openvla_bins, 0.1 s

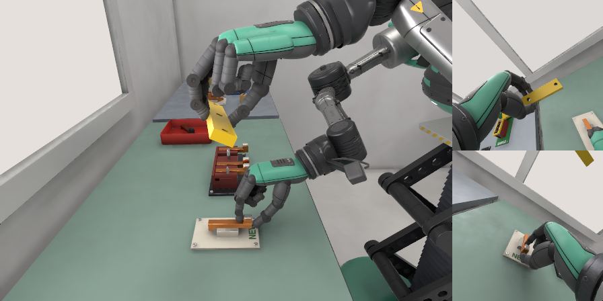R 43 125 526, -38 88 27, -93 -36 -13, 9, tips 15 30 124, 15 63 126, 6 44 74, -10 41 66, -21 39 60. L -9 -49 364, -39 84 38, 92 33 21, 21, tips 15 -28 124, 23 -65 125, 6 -65 125, -10 -43 56, -22 -42 51. Base. Camera 378, -5 -90 -43

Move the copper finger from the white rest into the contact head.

128 128 128 128 128 128 14 128 129 128 127 131 127 128 128 128 128 128 128 128 128 128 128 128 128 128 128 128 17 128 128 128 128 128 128 129 127 129 128 128 128 128 128 128 128 128 128
